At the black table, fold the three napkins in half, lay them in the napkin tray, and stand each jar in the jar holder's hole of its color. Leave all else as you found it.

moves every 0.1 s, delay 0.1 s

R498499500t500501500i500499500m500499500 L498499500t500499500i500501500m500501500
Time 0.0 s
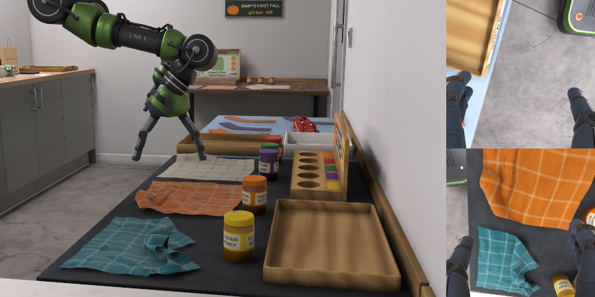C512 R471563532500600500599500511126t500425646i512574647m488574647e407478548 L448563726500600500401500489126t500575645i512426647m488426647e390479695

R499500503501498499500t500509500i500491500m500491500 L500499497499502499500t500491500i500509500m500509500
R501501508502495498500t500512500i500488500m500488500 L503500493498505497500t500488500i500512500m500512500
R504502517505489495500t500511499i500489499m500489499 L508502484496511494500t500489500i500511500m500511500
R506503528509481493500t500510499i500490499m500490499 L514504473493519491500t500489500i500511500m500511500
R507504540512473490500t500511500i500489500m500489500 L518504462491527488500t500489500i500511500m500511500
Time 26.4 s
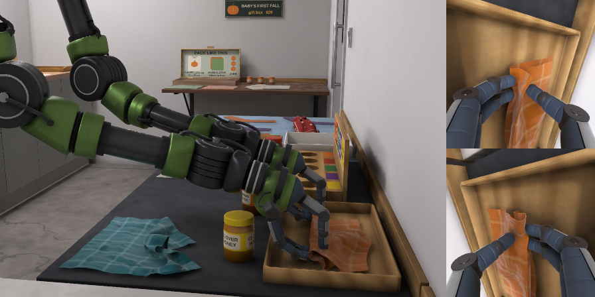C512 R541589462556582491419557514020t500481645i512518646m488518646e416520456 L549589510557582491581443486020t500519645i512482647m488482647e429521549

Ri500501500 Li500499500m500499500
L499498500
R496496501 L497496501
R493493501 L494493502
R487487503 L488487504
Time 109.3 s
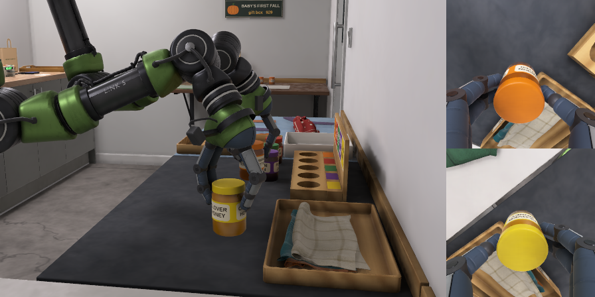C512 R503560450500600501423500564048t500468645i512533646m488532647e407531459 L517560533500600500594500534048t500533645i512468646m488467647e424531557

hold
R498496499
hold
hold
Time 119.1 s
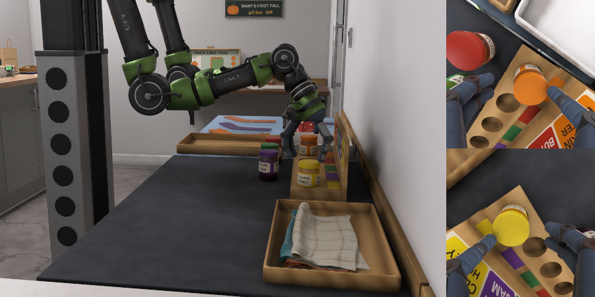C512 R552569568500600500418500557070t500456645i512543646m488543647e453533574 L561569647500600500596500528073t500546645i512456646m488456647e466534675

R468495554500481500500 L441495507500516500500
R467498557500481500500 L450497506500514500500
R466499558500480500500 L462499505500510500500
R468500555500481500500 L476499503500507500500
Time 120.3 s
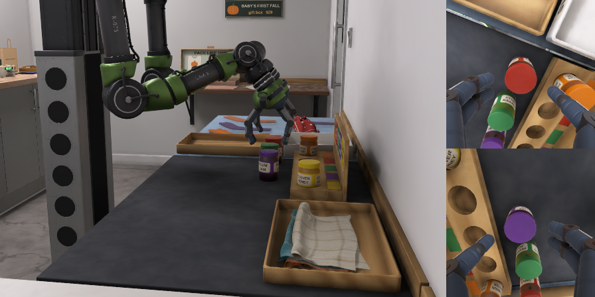C512 R533568601500600500402500521073t500455645i512545646m488544647e438536575 L542568650500600500600500510073t500546645i512456646m488456647e448536682

hold
R500502500 L499503500
R500506500 L499506500
R500512500 L499513500
R500518500 L500518500
R500524500 L500524499
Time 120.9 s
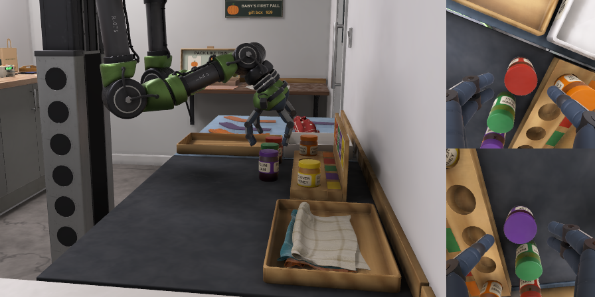C512 R533570601500600500402500521073t500455645i512545646m488544647e437536575 L542570650500600500599500510073t500546645i512456646m488456647e447536682

R500527500 L500527499
R500527500 L499527499
R499524500 L499525500
R499519500 L499519500
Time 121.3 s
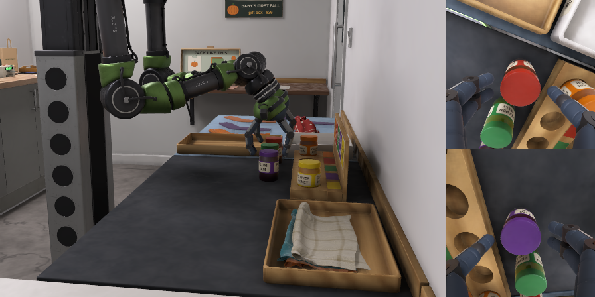C512 R534578601500600500402500521073t500455645i512545646m488544647e436536575 L542578649500600500599500510073t500546645i512456646m488456647e446536683

R499514500 L499513500
R499508500500500500500 L499508500
hold
hold
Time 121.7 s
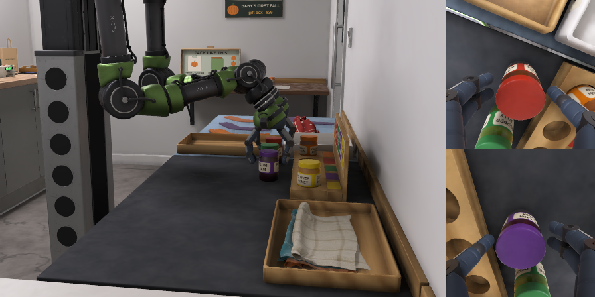C512 R533583602500600500402500521073t500455645i512545646m488544647e436536575 L542583649500600500600500510073t500546645i512456646m488456647e446536683

Rt500505500i500495500m500496500 Lt500495500i500505500m500504500
Rm500495500 Lt500494500m500505500
Rt500505500i500495500m500495500 Li500505500m500505500
Rt500505500i500495500m500495500 Lt500495500i500505500m500505500
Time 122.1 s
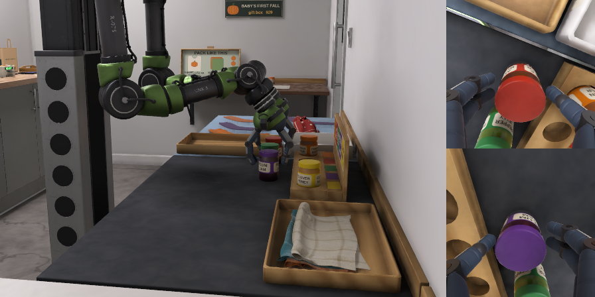C512 R533583602500600500402500521065t500459645i512541646m488541647e436536575 L542583649500600500599500510065t500541645i512460646m488459647e446536683

Rt500505500i500495500m500495500 Lt500495500i500505500m500505500
Rt500505500i500495500m500495500 Lt500495500i500505500m500505500
Rt500505500i500495500m500495500 Lt500495500i500505500m500505500
Rt500505500i500495500m500495500 Lt500495500i500505500m500505500
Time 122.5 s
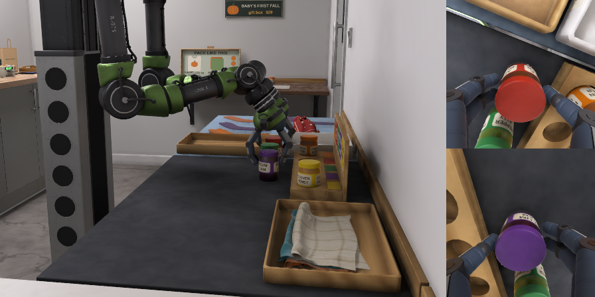C512 R533583602500600500402500521054t500464645i512536646m488535647e436536575 L542583650500600500599500510054t500536645i512465646m488465647e446536683

Rt500499500i500495500m500495500 Lt500500501i500505500m500505500
Rt500502500i500499500m500498500 Lt500501500i500499500m500505500
Rt500509498i500495499m500495499 Lt500494499i500503500m500503500
Rt500516497i500492499m500491498 Lt500487497i500507499m500506499
R500499500t500517496i500489498m500489497 L499499500t500482496i500512498m500510498
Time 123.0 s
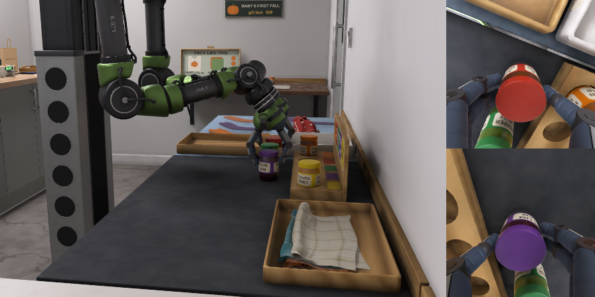C512 R533583602500600500402500521049t500466645i512533646m488533647e436536575 L542583649500600500599500510050t500534645i512467646m488468647e446536683

R499494500i500488498m500487497 L499494500t500484496m500511497
R500489499i500487498 L500489500t500484496i500513497m500513497
R504481497 L504481496
R510475492500501500500 L510475489500502500500
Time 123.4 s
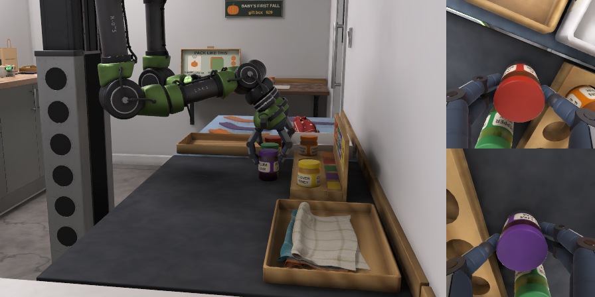C512 R534582601500600500402500521048t500468645i512533646m488533646e436536575 L542582650500600500599500510047t500532645i512467646m488468647e446536683

R520473485500502500500 L520472479500505500500
R531474477 L530474469500507500500
R542480468500503500500 L540479459500509500500
R549485463500503500500 L546485453500511500500
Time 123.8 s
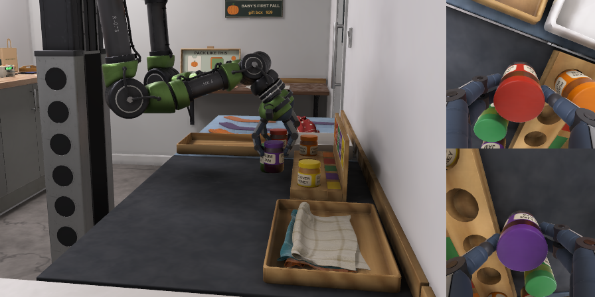C512 R540574597500600500403500522048t500468645i512533647m488533646e443535576 L548574643500600500600500505047t500532645i512467646m488468647e456535678

R549490463500503500500 L546490453500511500500
R543493467 L541493458500510500500
R532495475500502499500 L530495468
R521497484 L519496479499505499500
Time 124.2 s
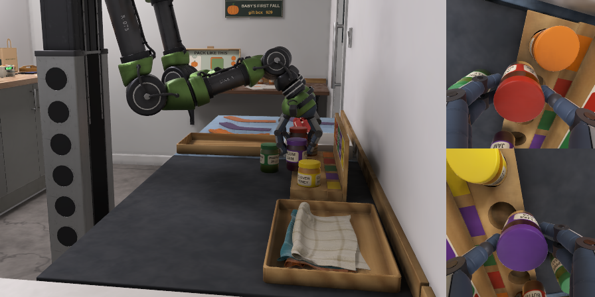C512 R555572586499600500403499525048t500468645i512533647m488533646e455533577 L562572630499600501600501495047t500532645i512467646m488468647e471532670

R511498491 L509497489
hold
L501498498
hold
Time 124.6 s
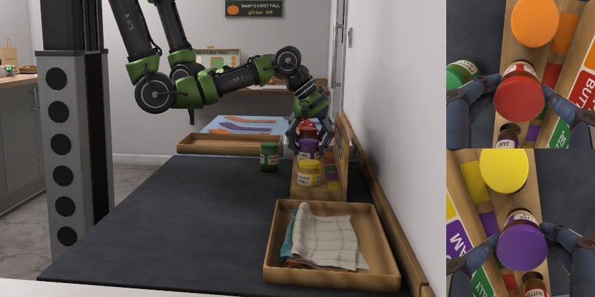C512 R559572583500600500404500526048t500468645i512533647m488533646e457532576 L565571626500600500600500491047t500532645i512467646m488468647e473531668

L500499500
hold
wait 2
R498498501
R498498502
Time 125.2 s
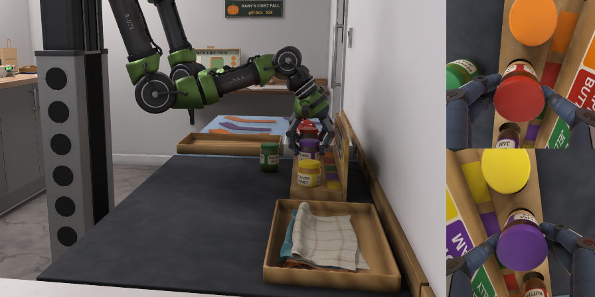C512 R559572583500600500404500526048t500468645i512533647m488533646e457532576 L566571625500600500600500491047t500532645i512467646m488468647e473531668

hold
hold
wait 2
R499500500 L498500501
R500502499 L499502501
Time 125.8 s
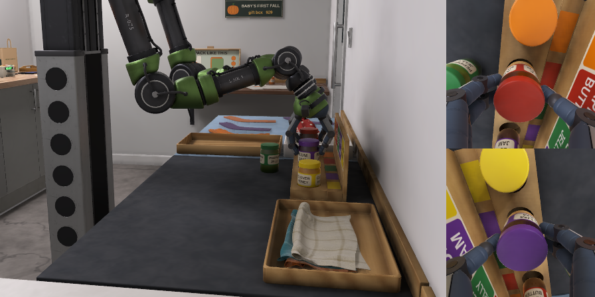C512 R559571583500600500404500526048t500468645i512533647m488533646e457532576 L566571625500600500600500491047t500532645i512467646m488468647e473531668

R500505499 L499504501
R500506499 L499506501
R499506499 L499507500
R499507499 L499507500
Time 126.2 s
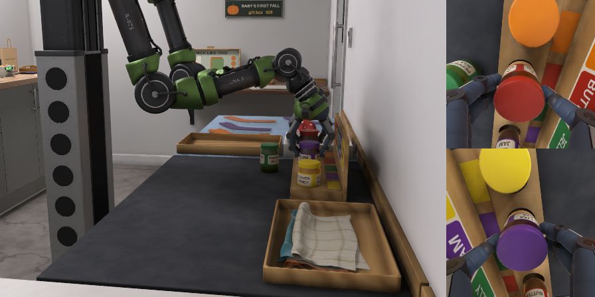C512 R559573583500600500404500526048t500468645i512533647m488533646e457532576 L566573626500600500600500491047t500532645i512467646m488468647e473531668

R499507500 L499506500
R499507500 L499506500
R499506500 L498507500
R499506500 L498507501
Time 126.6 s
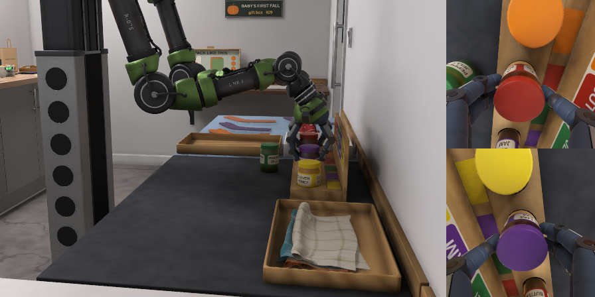C512 R559576583500600500404500526048t500468645i512533647m488533646e457532576 L566576625500600500600500491047t500532645i512467646m488468647e473532669

R499506500 L499507501
R499507500 L499506500
R499507501 L499507500
R499507501 L499507500
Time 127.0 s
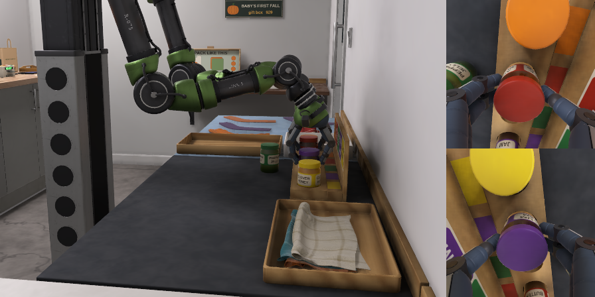C512 R559579582500600500404500526048t500468645i512533647m488533646e456532576 L566578625500600500600500491047t500532645i512467646m488468647e472532669

R499507501 L499507500
R499507500 L499507501
R499507500 L499506501
R499505500 L499505501
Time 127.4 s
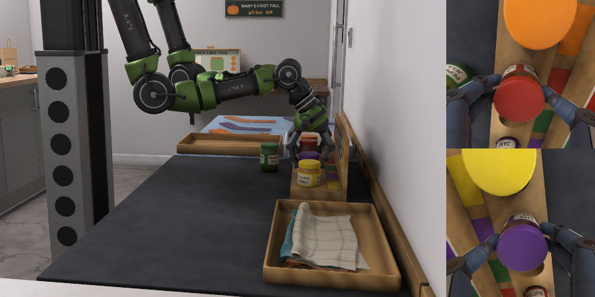C512 R559581583500600500403500526048t500468645i512533646m488532646e456532576 L566581625500600500600500491047t500532645i512468646m488468647e472532669

hold
R499498500 L499498500
R499498500
hold
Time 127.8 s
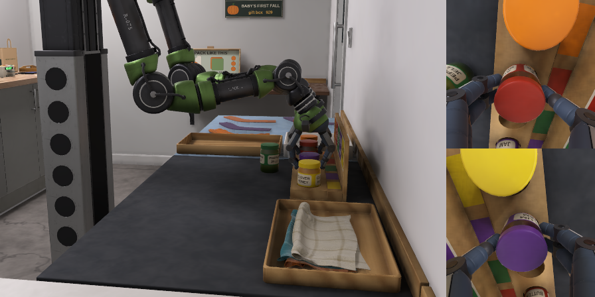C512 R559581583500600500404500526048t500467645i512533646m488532646e456532576 L566581625500600500600500491047t500533645i512468646m488468647e472532669

hold
hold
hold
R498499500t500510498i500492498m500492499 L498499501t500490498i500508498m500508498
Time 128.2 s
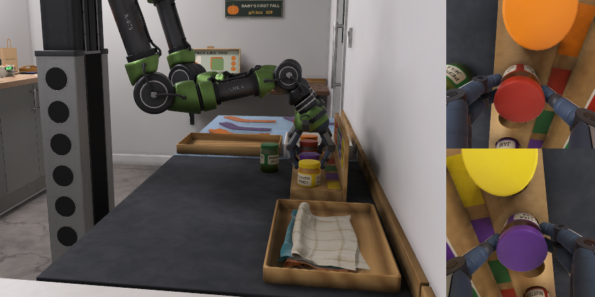C512 R559581583500600500404500526048t500467645i512533646m488532646e456532576 L566581625500600500600500491047t500532645i512468646m488468647e472532669

Rt500502500i500498500m500498500 Lt500498500i500502500m500502500
Rt500499500i500501500m500501500 Lt500501500i500499500m500499500
Rt500498500i500502500m500502500 Lt500502500i500498500m500498500
Rt500497500i500503500m500503500 Lt500503500i500497500m500496500
Rt500495500i500505500m500505500 L499500500t500505500i500495500m500494500
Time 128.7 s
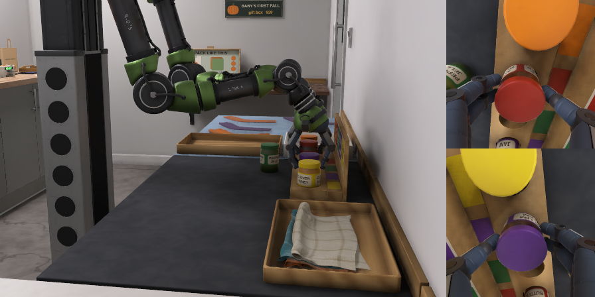C512 R559581583500600500404500526052t500465645i512535647m488534647e456532576 L565581626500600500600500491052t500535645i512466646m488466647e472532669

Rt500495500i500505500m500505500 Lt500505500i500495500
Rt500496500
R499500501
hold
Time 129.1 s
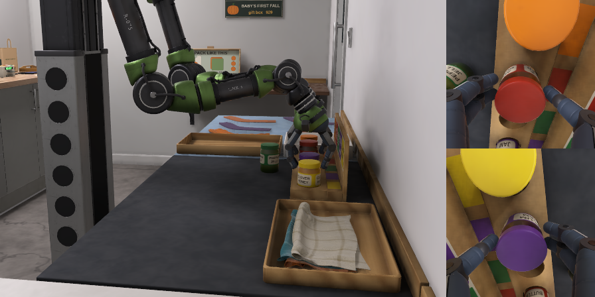C512 R559581583500600500404500526063t500460645i512540646m488539647e456532576 L565581626500600500600500491062t500540645i512461646m488461647e472532669

R499498501 L499498500
R499493500 L499493500
R498486500 L498487500
R496476498 L496477500500499500500
R491469496500501500500t500495500i500505500m500505500 L491470500500498500500t500506500i500494500m500494500
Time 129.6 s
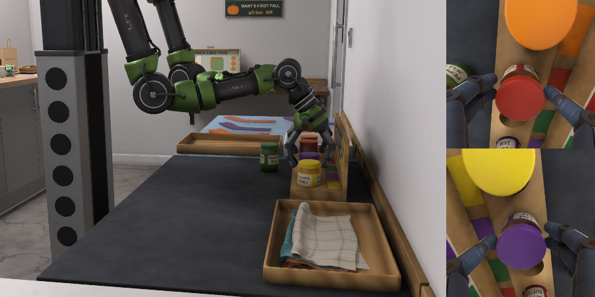C512 R559579583500600500404500526063t500459645i512540646m488539647e456532576 L565579625500600500600500491062t500540645i512461646m488461647e472532669

R481464490 L481468500501495500500
R469465484500502500500 L468471499501492500500
R454470477500503500500m500502500 L452480498500487500500
R444475471500504501500 L441487498500485500500
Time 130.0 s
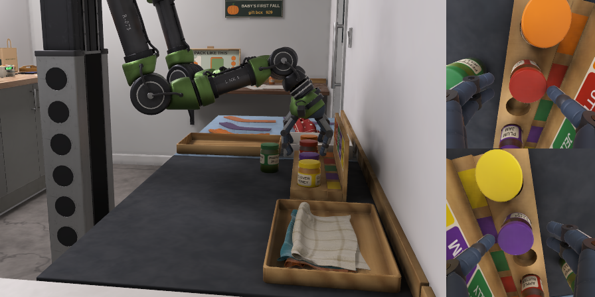C512 R553569580501600500404500528072t500455645i512544646m488544647e451534575 L560570625500600500600500497073t500546645i512456646m488456647e468533670

R436480468500504501500 L438494498500484500500
R433482466500504501500 L443497498500485500500
R432484466499504500500 L455499499500488501500
R434485466499504500500 L468500499500491501500
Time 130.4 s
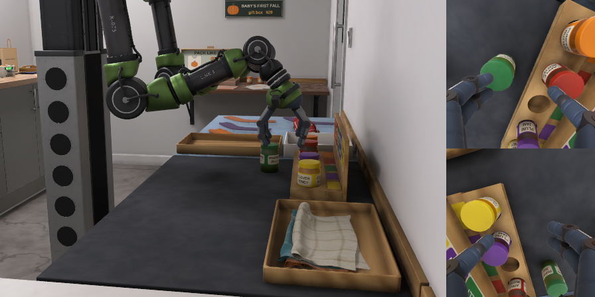C512 R535563570500600501405500532072t500455645i512544646m488544647e434536573 L542568625501600500599499513074t500546645i512455646m488455647e458535674

R438486469499504501500
R446487473 L491500500
R458490479500502501500
R471493486
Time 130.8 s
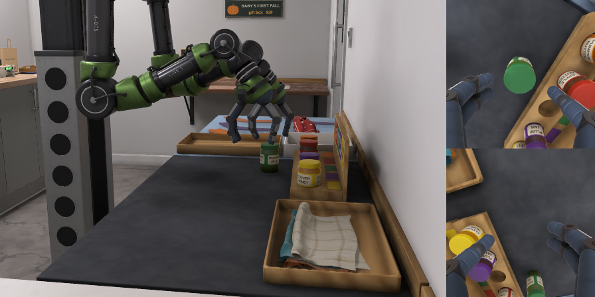C512 R516558561500600500406500535072t500455645i512544646m488544647e419535574 L536568625500600500598500519074t500546645i512455646m488455647e456535676

R483496492500501500500
hold
hold
R498499500
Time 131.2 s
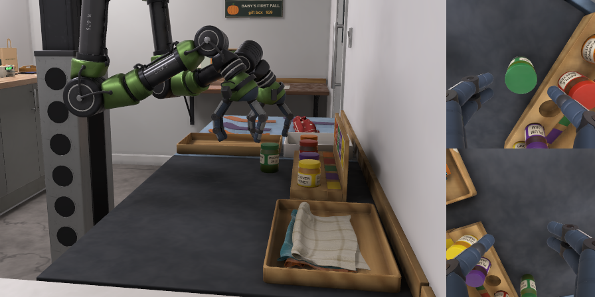C512 R511557558500600500407500536072t500455645i512544646m488544647e415534575 L536568625500600500598500519074t500546645i512455646m488455647e456535676

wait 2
L499502501
L499506501
L499512501
L500518501
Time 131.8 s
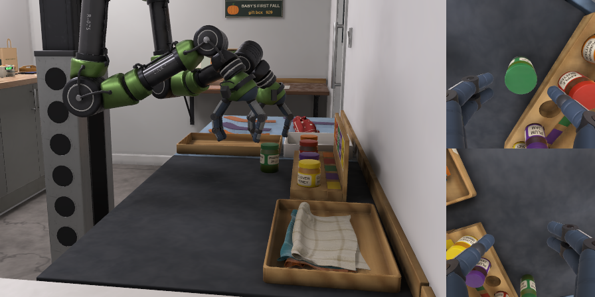C512 R511557558500600500407500536072t500455645i512544646m488544647e415534575 L536569625500600500598500519074t500546645i512455646m488455647e455535676

L500524500
L499527500
L499527500
L499524501
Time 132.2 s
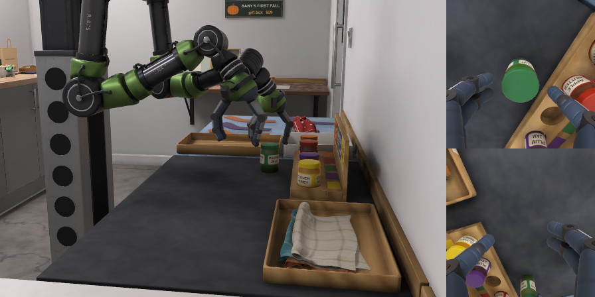C512 R511557558500600500407500536072t500455645i512544646m488544647e415534575 L536576625500600500598500519074t500546645i512455646m488455647e454535677

L499518501
L499513501
hold
L499504500
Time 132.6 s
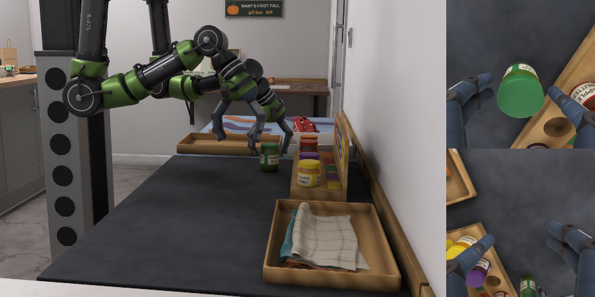C512 R511557558500600500407500536072t500455645i512544646m488544647e415534575 L536582625500600500598500519074t500546645i512455646m488455647e454536677

hold
Lt500495500i500505500m500504500
Lt500494500m500505500
Li500505500m500505500
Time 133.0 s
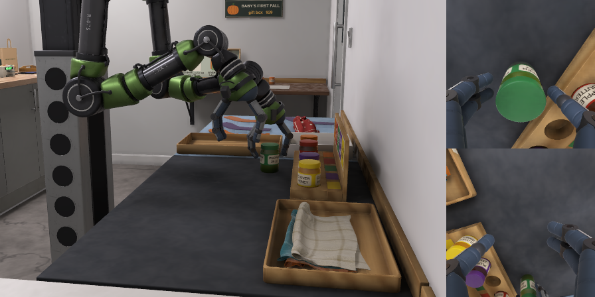C512 R511557558500600500407500536072t500455645i512544646m488544647e415534575 L536583625500600500598500519070t500544645i512457646m488457647e454536677

Lt500495500i500505500m500505500
Lt500495500i500505500m500505500
Lt500495500i500505500m500505500
Lt500495500i500505500m500505500
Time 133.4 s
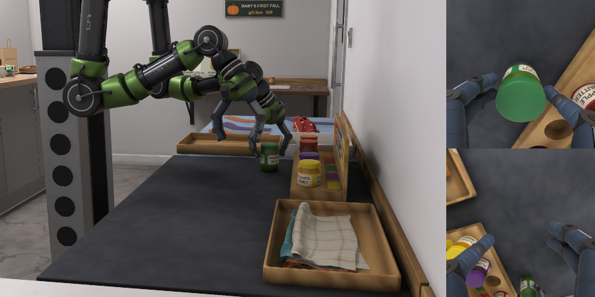C512 R511557558500600500407500536072t500455645i512544646m488544647e415534575 L536583625500600500598500519057t500538645i512463646m488463647e454536677

Lt500495500i500505500m500505500
Lt500501500i500505500m500505500
Li500501500m500505500
Lt500494499i500503499m500503499
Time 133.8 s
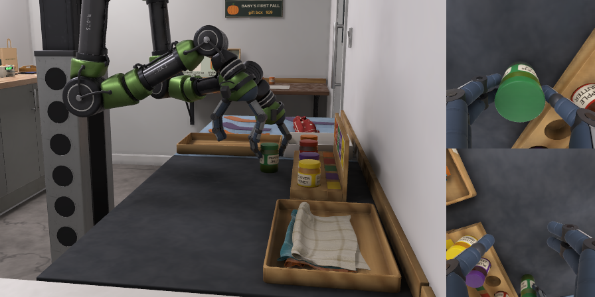C512 R511557558500600500407500536072t500455645i512544646m488544647e415534575 L536583625500600500598500519051t500536645i512468646m488468647e454536677

Lt500486498i500507499m500506499
L500498501t500482496i500511498m500509498
L500494501m500511498
L500489500i500513498m500513498
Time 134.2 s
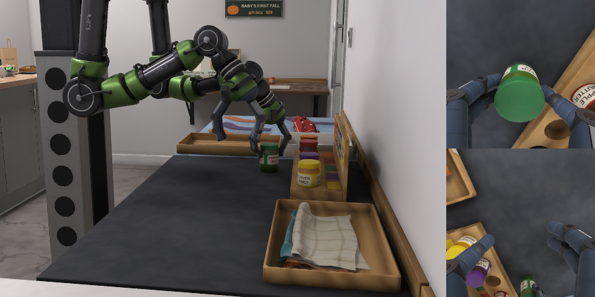C512 R511557558500600500407500536072t500455645i512544646m488544647e415534575 L536583625500600500598500519048t500532645i512468646m488468647e454536677

L504481496t500485497
L510475491m500513497
L522472482
L533474474
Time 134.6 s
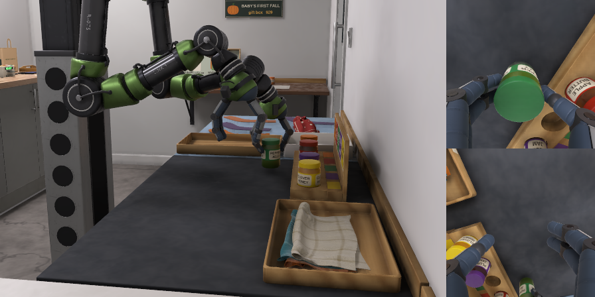C512 R511557558500600500407500536072t500455645i512544646m488544647e415534575 L539577623500600500598500519047t500532645i512468647m488468647e457535675

L544480466
L551485461
L550490461
L545492465
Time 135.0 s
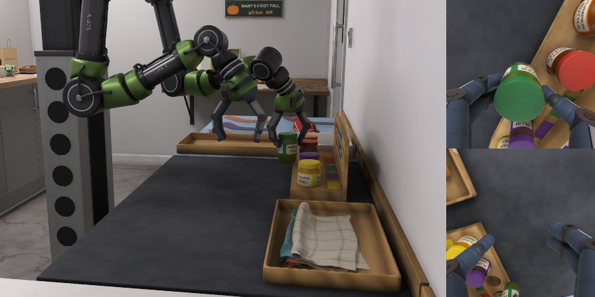C512 R511557558500600500407500536072t500455645i512544646m488544647e415534575 L553572612500600500598500519047t500533645i512468647m488468647e470531663

L533495474
L522497483
hold
hold
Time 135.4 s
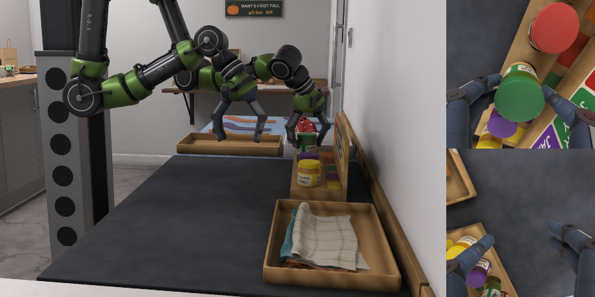C512 R511557558500600500407500536072t500455645i512544646m488544647e415534575 L562571604500600500598500519047t500533645i512468647m488468647e479527656

hold
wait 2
L500500501
L500502501
L500505501
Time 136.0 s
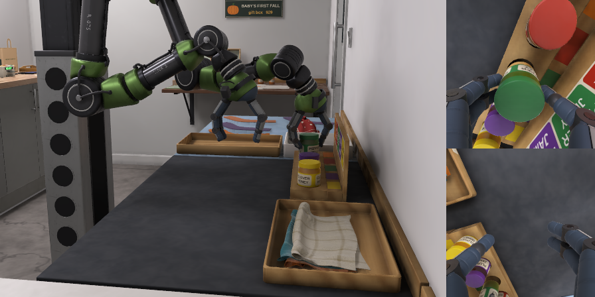C512 R511557558500600500407500536072t500455645i512544646m488544647e415534575 L562571604500600500598500519047t500533645i512468647m488468647e479527656

L499506501
L499506501
L499506501
L499506501
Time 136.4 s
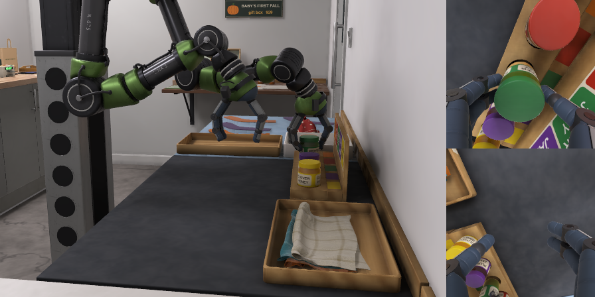C512 R511557558500600500407500536072t500455645i512544646m488544647e415534575 L562574604500600500598500519047t500533645i512468647m488468647e479527656

L499507501
L499507501
L499507501
L499506501
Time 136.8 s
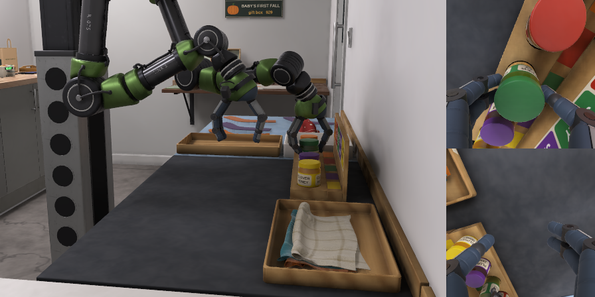C512 R511557558500600500407500536072t500455645i512544646m488544647e415534575 L562576604500600500598500519047t500533645i512468647m488468647e479527656

L499506501
L499506501
L499507500
L499507500
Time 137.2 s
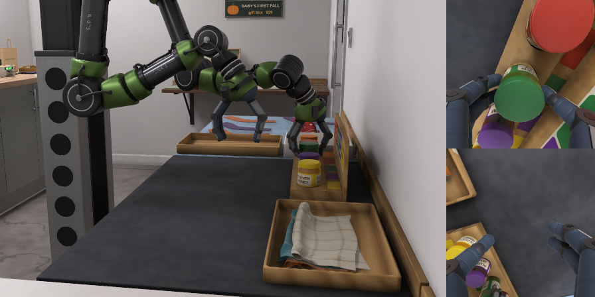C512 R511557558500600500407500536072t500455645i512544646m488544647e415534575 L562578604500600500598500519047t500533645i512468647m488468647e478527657

L499507500
L500506501
L499506501
hold
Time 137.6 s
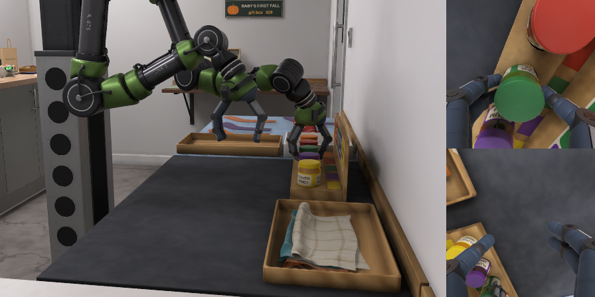C512 R511557558500600500407500536072t500455645i512544646m488544647e415534575 L562581604500600500598500519047t500533645i512468646m488468647e478527656

L499504501
L499498501
hold
hold
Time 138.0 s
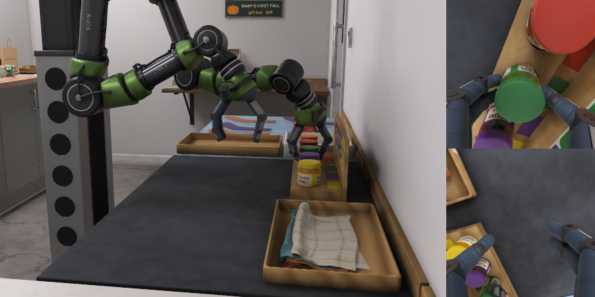C512 R511557558500600500407500536072t500455645i512544646m488544647e415534575 L562581604500600500598500519047t500533645i512468646m488468646e479527656

hold
hold
hold
L499500501t500492499i500506499m500506499
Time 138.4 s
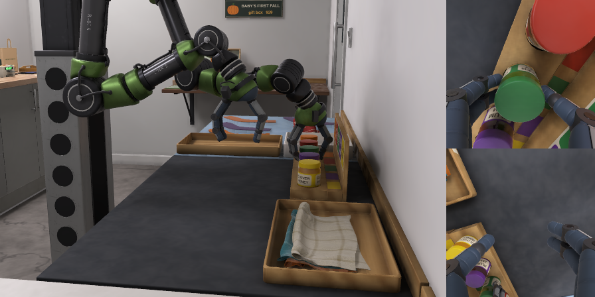C512 R511557558500600500407500536072t500455645i512544646m488544647e415534575 L562581604500600500598500519047t500533645i512468646m488468646e479527656

Lt500501500i500501500m500501500
L499500501t500501500i500499500m500499500
Lt500502500i500497500m500497500
Lt500503500i500496500m500496500
Lt500506500i500493500m500493500
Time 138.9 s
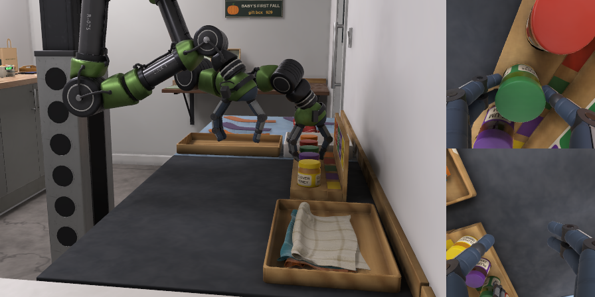C512 R511557558500600500407500536072t500455645i512544646m488544647e415534575 L562581604500600500598500519052t500535645i512466646m488466647e478527657

Li500495500m500495500
Lt500503500
hold
hold
L499497500
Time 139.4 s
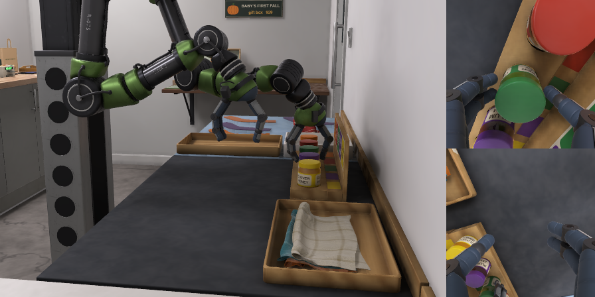C512 R511557558500600500407500536072t500455645i512544646m488544647e415534575 L562581604500600500598500519062t500540645i512461646m488461647e478527657

L499493500
L499485500
L497475501
L492467502
